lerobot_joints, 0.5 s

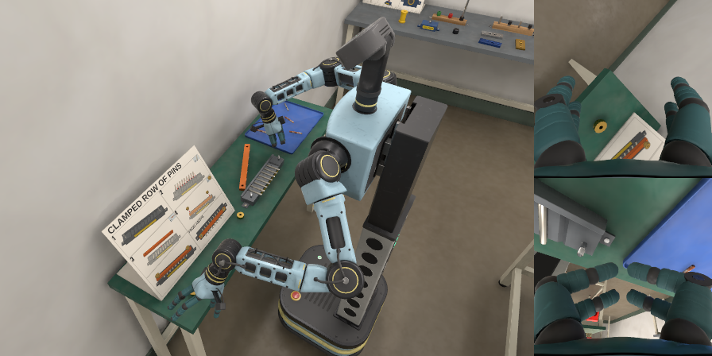R joints 72 34 -92 91 83 -98 112, 416 -171 75, -29 -21 -93, 60 -80 -1, 8, tips 19 -12 109, 19 12 109, -19 12 109, -19 -12 109. L joints -53 29 48 124 26 -72 -136, 240 600 83, 23 50 -84, 50 68 54, 112, tips 19 66 131, 19 -66 131, -19 -66 131, -19 66 131. Torso joints 696. Base. Camera -191 911 1134, 37 -59 -72, -85 -53 1
{"right_j1.pos": 72.0, "right_j2.pos": 33.8, "right_j3.pos": -91.8, "right_j4.pos": 90.8, "right_j5.pos": 82.8, "right_j6.pos": -97.9, "right_j7.pos": 111.8, "right_grip.pos": 7, "right_thumb_x.pos": 18.6, "right_thumb_y.pos": -12.2, "right_thumb_z.pos": 109.1, "right_index_x.pos": 18.6, "right_index_y.pos": 12.3, "right_index_z.pos": 109.2, "right_middle_x.pos": -18.6, "right_middle_y.pos": 11.8, "right_middle_z.pos": 109.0, "right_ring_x.pos": -18.6, "right_ring_y.pos": -12.1, "right_ring_z.pos": 109.2, "left_j1.pos": -52.5, "left_j2.pos": 29.4, "left_j3.pos": 48.4, "left_j4.pos": 124.4, "left_j5.pos": 26.3, "left_j6.pos": -71.9, "left_j7.pos": -136.0, "left_grip.pos": 100, "left_thumb_x.pos": 18.6, "left_thumb_y.pos": 66.1, "left_thumb_z.pos": 131.1, "left_index_x.pos": 18.6, "left_index_y.pos": -66.0, "left_index_z.pos": 131.1, "left_middle_x.pos": -18.6, "left_middle_y.pos": -66.0, "left_middle_z.pos": 131.1, "left_ring_x.pos": -18.6, "left_ring_y.pos": 66.1, "left_ring_z.pos": 131.0, "t1.pos": 696.2, "forward.pos": 0.0, "left.pos": 0.0, "turn_left.pos": 0.0}

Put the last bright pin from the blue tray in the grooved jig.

{"right_j1.pos": 77.8, "right_j2.pos": 41.4, "right_j3.pos": -99.6, "right_j4.pos": 87.9, "right_j5.pos": 70.6, "right_j6.pos": -94.9, "right_j7.pos": 66.1, "right_grip.pos": 8, "right_thumb_x.pos": 18.6, "right_thumb_y.pos": -12.2, "right_thumb_z.pos": 109.0, "right_index_x.pos": 18.6, "right_index_y.pos": 12.4, "right_index_z.pos": 109.1, "right_middle_x.pos": -18.6, "right_middle_y.pos": 11.9, "right_middle_z.pos": 108.9, "right_ring_x.pos": -18.6, "right_ring_y.pos": -11.7, "right_ring_z.pos": 109.0, "left_j1.pos": -52.5, "left_j2.pos": 29.4, "left_j3.pos": 48.3, "left_j4.pos": 124.3, "left_j5.pos": 26.2, "left_j6.pos": -71.8, "left_j7.pos": -135.9, "left_grip.pos": 100, "left_thumb_x.pos": 18.6, "left_thumb_y.pos": 66.1, "left_thumb_z.pos": 131.0, "left_index_x.pos": 18.6, "left_index_y.pos": -66.2, "left_index_z.pos": 131.0, "left_middle_x.pos": -18.6, "left_middle_y.pos": -66.2, "left_middle_z.pos": 131.0, "left_ring_x.pos": -18.6, "left_ring_y.pos": 66.2, "left_ring_z.pos": 131.0, "t1.pos": 697.2, "forward.pos": 0.0, "left.pos": -0.1, "turn_left.pos": 0.0}
